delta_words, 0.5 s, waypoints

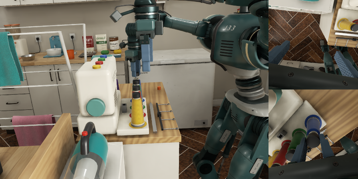R -7 305 1101, 0 100 0, 51 0 86, 30. L 32 151 663, 0 100 0, 14 0 99, 110. Base. Camera 480, -2 33 94, 100 5 0

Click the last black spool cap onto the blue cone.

R down 30 close 30 L right 0 B500500500
